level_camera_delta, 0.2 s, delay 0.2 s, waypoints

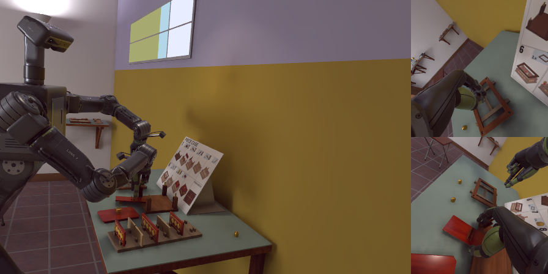R -266 475 1322, -8 100 -3, -26 1 96, 61, tips 15 9 124, 24 85 125, 6 85 125, -10 40 66, -21 39 60. L -291 406 1537, -1 100 1, 27 1 -96, 0, tips 15 -41 124, 23 -50 125, 7 -50 125, -10 -41 61, -21 -40 55. Base. Camera 535, 1 15 99, 100 -10 0

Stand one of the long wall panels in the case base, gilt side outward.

R499505498500500500501t500500500i500500500m500500500r500500500l500500499 L500500500500500499500t500496499i499502499m499503498r500500500l500500500 B500500500
